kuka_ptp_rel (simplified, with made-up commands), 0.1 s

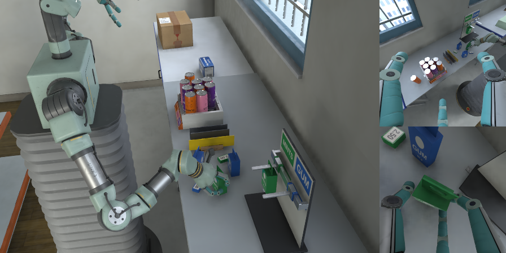R joints 20 37 -32 112 51 -79 135, 539 -218 50, 63 21 -75, 31 -95 0, 56, tips 0 -71 150, 16 9 149, -16 9 148. L joints 89 117 -29 127 -71 94 -94, 229 378 549, 70 -42 -58, -26 -90 34, 142, tips 0 82 147, 71 -41 147, -71 -41 147. Torso joints 474. Base. Camera 347 -1238 1047, 7 82 -57, 99 -11 -4

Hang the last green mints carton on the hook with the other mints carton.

R: GRIP(48.4)
R: SET_index({index_x -2.9, index_y -1.4, index_z -1.2})
R: SET_middle({middle_x 1.9, middle_y -0.7, middle_z -0.8})
